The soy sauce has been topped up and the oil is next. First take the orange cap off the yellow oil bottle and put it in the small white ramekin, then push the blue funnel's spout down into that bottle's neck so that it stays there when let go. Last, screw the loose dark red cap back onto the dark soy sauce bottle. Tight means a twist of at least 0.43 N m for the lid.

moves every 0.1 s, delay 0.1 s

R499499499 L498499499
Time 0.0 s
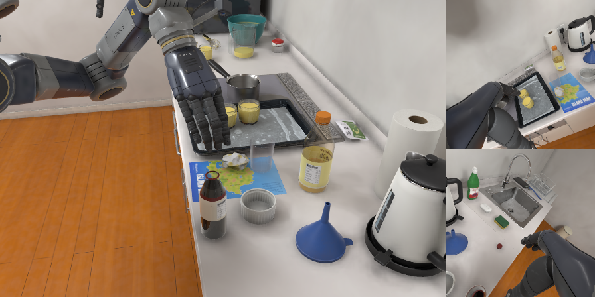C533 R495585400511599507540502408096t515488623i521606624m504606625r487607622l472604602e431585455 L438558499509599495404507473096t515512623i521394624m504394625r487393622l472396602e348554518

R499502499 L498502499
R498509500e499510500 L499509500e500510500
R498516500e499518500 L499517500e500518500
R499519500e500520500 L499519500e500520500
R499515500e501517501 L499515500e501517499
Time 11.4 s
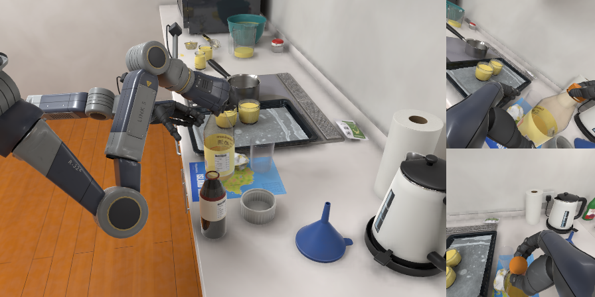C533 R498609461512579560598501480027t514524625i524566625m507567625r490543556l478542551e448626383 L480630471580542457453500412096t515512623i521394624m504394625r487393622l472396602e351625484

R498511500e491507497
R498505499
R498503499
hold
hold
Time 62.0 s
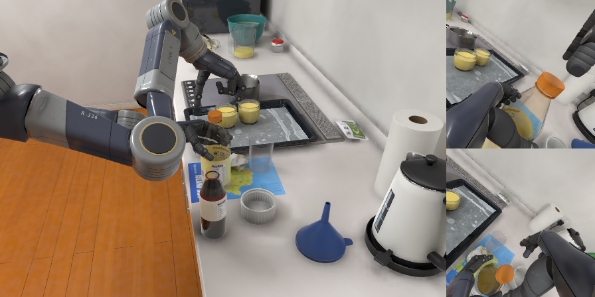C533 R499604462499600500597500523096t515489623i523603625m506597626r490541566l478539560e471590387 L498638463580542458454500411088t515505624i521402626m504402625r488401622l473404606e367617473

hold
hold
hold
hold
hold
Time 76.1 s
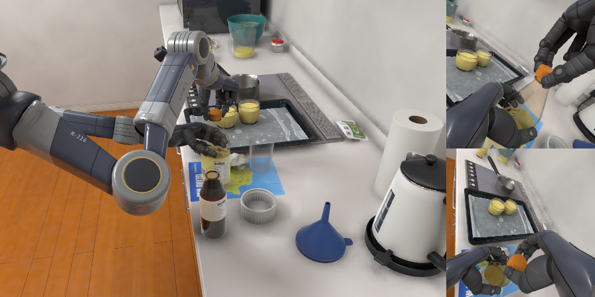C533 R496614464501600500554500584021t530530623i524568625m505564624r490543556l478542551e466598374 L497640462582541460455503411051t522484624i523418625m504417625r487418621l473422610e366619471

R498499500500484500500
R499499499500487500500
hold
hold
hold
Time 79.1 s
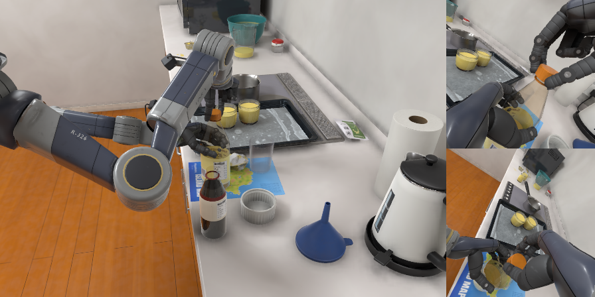C533 R496614464501600500508500600017t535533622i527568625m505563624r490543556l478542551e467597375 L497640462582541460454503411051t523484624i522418625m504417625r487418621l473422610e366619471

hold
Rt487544473i493478492 Lt498448475r501508500
Rt496544474i494481493m498470486 Lt499448475
Rt501534484i496488496m498474490
Rt507511498i500498500m499490498
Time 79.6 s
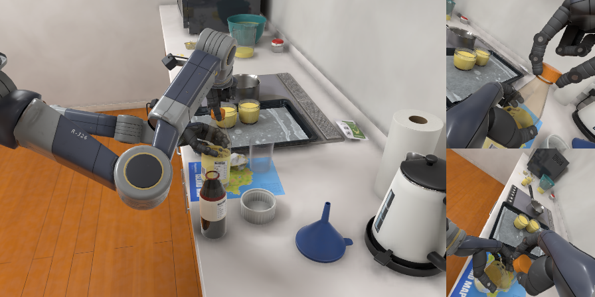C533 R495614464500600500505500600020t502532621i526561623m509575626r490543556l478542551e467597375 L497640462581541458453502412050t525482624i523417625m504417625r488417621l473422609e366618471

Rt511498502i502504501m499499500
R502499499t510497501i501506501m498501500
Rt505497500i501505500m499502500
Rt501497500i500504500m500503500
Rt502487500i500511500m499508499r500500503l501498502
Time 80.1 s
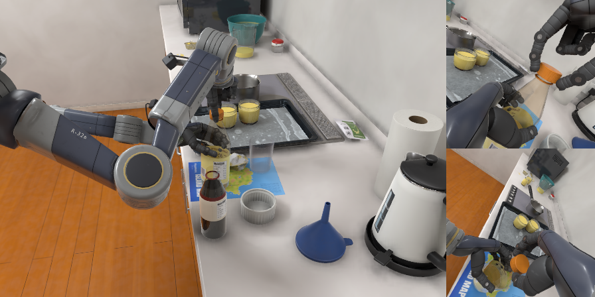C533 R496614464500600500506500600031t512526623i529569625m508577626r490543556l478542551e467596375 L497640462581541458453503412050t524482624i523417625m504417625r488417621l473422609e366619472

R500500500500502500500t502489501i496513500m499505499r500499504l501497503
Rt502493501i495508500m499500499r500498507l500498505
R499500500500502500500i496500501m499495500r500499504
R499500500500505500500t501502501i498496501r500499506l500500505
R500500500500518500500t501507499i499498500m499498499
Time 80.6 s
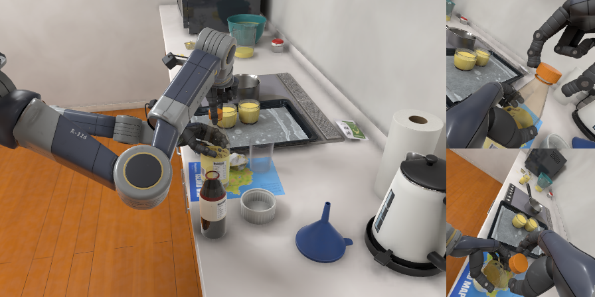C533 R496614464500600500511500599046t514517625i524578626m506578626r490541563l478539557e467597375 L497640462581541458453503412050t524482624i523417625m504417625r488417621l473422609e366619472

R500500500500532500500t502519497i499492499m500493498r500500501l501500501
R499499500500539500500t500499500i500499500m500499500r500500501l501500501e500499497
R499499500500540500500
R499500500500540500500t500490501l500500501
R499500501500541500500t500496500
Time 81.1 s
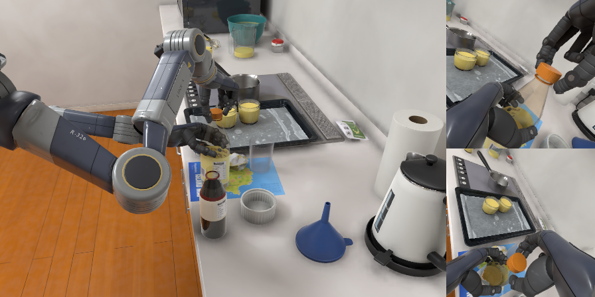C533 R496614463500600500572500569042t515519624i523576626m506576625r490540566l479539559e467597375 L496640462581541458453503412050t524482624i523417625m504417625r488417621l473422609e366619472

R499500501500541500500e508490525
R499499501500537500500
R500499500499523499500
hold
R499500500500501500500
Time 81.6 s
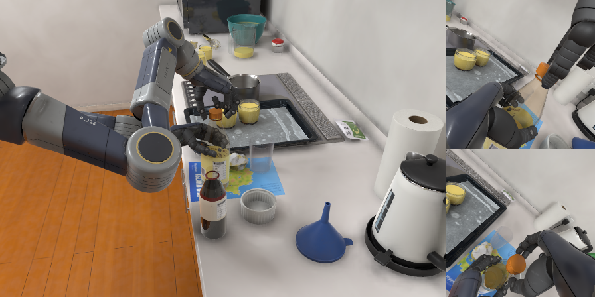C533 R496614464501600500597499524043t515517624i523576626m506576625r490540566l479539560e470594385 L496640462581541458453503412050t524482624i523417625m504417625r488417621l473422609e366619472

hold
hold
hold
hold
R499500500
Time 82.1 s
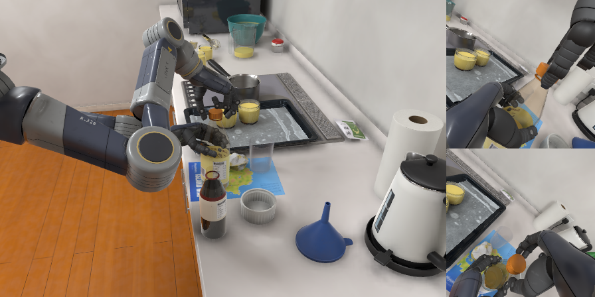C533 R496614464501600500597499524043t515517624i523576626m506576625r490540566l479539560e470594385 L496640462581541458453503412050t524482624i523417625m504417625r488417621l473422609e366619472

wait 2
R499500501t500509500i500491500m500492500
R500500503t501504500i500498500m500498500
R501500503t501514498i500493499m500494499r500500498l500501498
R501500502t500504500i500494500m500495500r499500500l500501500
Rt500498500i500495500m500495500
R499499500500497500500t501500500i500499500m500501500r500500501l500500501 Lt499449476
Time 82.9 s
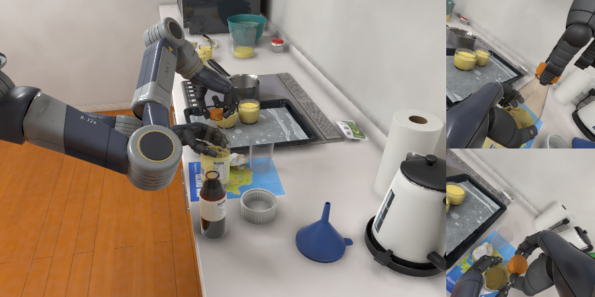C533 R496614465501600500597499524030t515523624i524569626m506569625r490540566l478540559e470594386 L497640462581541458453502412050t524482624i523417625m504417625r488417621l473422609e366619472

R499500500500483501500t502514497i499495498m500497498r500500499l500500499
R500500500500468501500t502527492i499490497m500491496r500500497l501500497
R500499499500461500500t502532489i498486496m499486495e494504474
R499499499500459499500r500500497l501501497
R499499500500459500500i498484496m500486495r500500497
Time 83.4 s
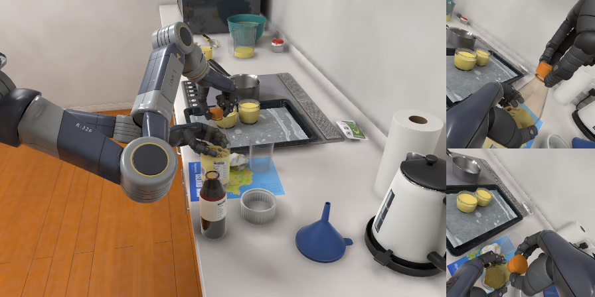C533 R496614465500600499580501560027t516526624i524568625m506568624r490540564l479540557e468596378 L497640462581541458453503412050t524482624i523417625m504417625r488417621l473422609e366619472

R499499501500459500500l500500498
R500499501501459500500r500500497l500500498
R500500500501460500500e504494505
R500500500500460500500i498485495r500501497l500501498
R499499499500459500500
